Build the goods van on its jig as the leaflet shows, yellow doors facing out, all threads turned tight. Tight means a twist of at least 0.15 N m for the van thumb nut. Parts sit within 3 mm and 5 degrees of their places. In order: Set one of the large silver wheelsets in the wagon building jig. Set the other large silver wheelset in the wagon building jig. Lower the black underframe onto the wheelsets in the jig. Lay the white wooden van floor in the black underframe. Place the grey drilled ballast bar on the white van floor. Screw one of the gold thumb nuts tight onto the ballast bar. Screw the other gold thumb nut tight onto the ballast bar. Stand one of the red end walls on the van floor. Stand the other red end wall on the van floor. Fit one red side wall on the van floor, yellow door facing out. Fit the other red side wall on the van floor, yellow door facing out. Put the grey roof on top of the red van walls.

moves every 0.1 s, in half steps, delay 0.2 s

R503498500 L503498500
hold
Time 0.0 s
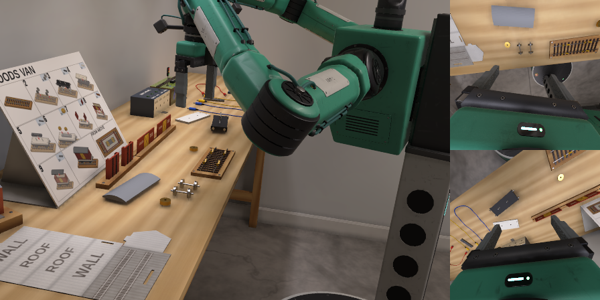C518 R491550635500600500453500412110e560508696 L487559511501600499547500588110e525544437

L503498503
hold
L502500504
L500500506
L500500506
L500502506499500501500
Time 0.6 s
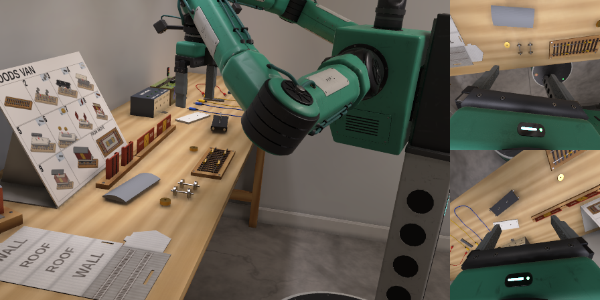C518 R491550635500600500453500412110e560508696 L487560511501600499547500588110e525543437

Re499502499 L499504507e493496504
L500504508e493496504
Re497500497 L500504508e493492504
Re496500496 L500506508499498501500e494490503
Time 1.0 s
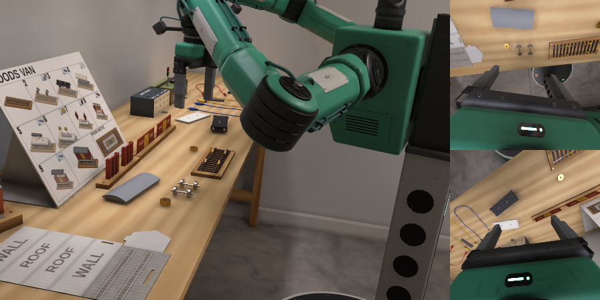C518 R491550635500600500453500412110e561508696 L486561513500600499547501588110e524543438

R504498501e497500497 L497504509e494488503
Re499502499 L499506507499500501500e494486503
Re500502500 L497506506499498501500e496486502
L497508506499498501500e496486502
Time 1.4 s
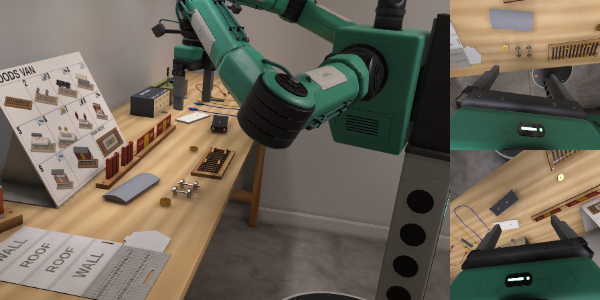C518 R491550635500600500453500412110e561507696 L485562514500600498547502588110e523541438

Re497500497 L499506504497498503500e499484501
L499508501496496502500
L499508501
L497510500499496501500e499494501
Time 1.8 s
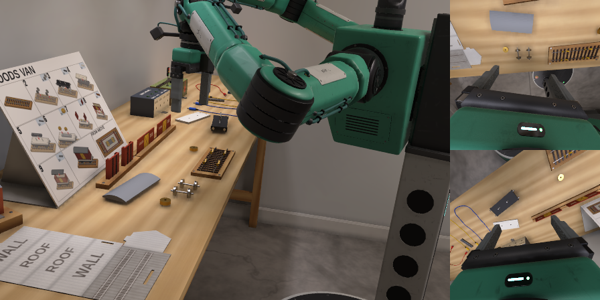C518 R491550635500600500453500412110e561507696 L484564515499600496545504589110e523538438

Re497498497 L497510497499494501500e506484497
L498510496499494501500e508476494
L498510493499492501500e513474493
L498514487499492501500e515478490
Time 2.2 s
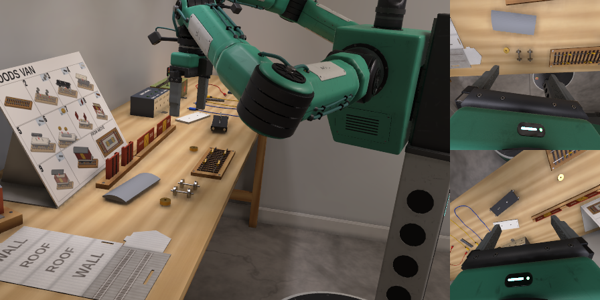C518 R491550635500600500453500412110e561507696 L483567516499600494543506590110e523537438

L501514487499492501500e511494491
L501516490499492501500e508502491
L500516489500494500500e507506493
L500516489500494500500e510504493
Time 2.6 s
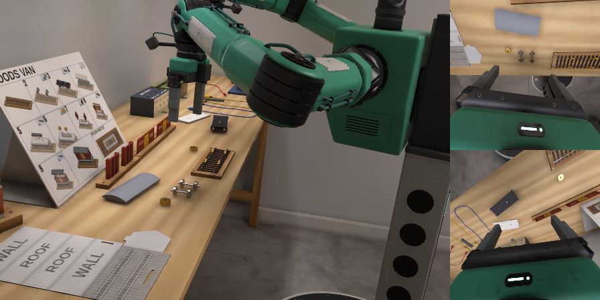C518 R491550635500600500453500412110e561507696 L482570514498600493538507592110e526533437

L501516490501492501500e508500497
L504516490500492500500e508504494
L503514489501492501500e508510494
L503516489503492500500e511508494
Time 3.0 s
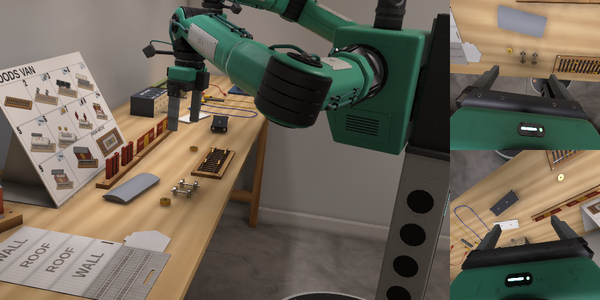C518 R491550635500600500453500412110e561507696 L482574511498600493533507594110e529533435

L504516490501494499500e510506493
L504516493501494499500e506510494
L506516494503494500500e508512494
L506516494503494500500e510506496
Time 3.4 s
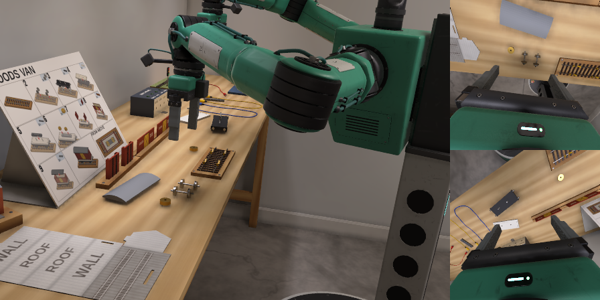C518 R491550635500600500453500412110e561507696 L482578508499600495527506596110e533535433

L506514494503494500500e507508496
L504512496503496500500e506508497
L503512497503496500500e503508497
L504512498501496499500e500512497
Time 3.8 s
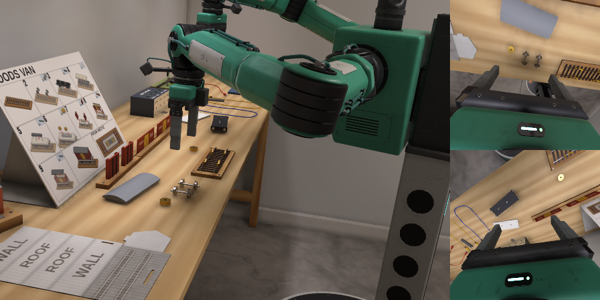C518 R491550635500600500453500412110e561507696 L482582507499600497522503597110e536536432

L504510498501496499500
L504508498503498500500
L506504500503498500500
L506502500
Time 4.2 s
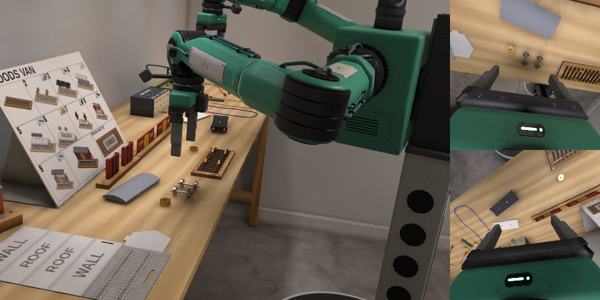C518 R491550635500600500453500412110e561507696 L483585506500600498520501598110e537538431

L503502500e496508502
hold
hold
hold
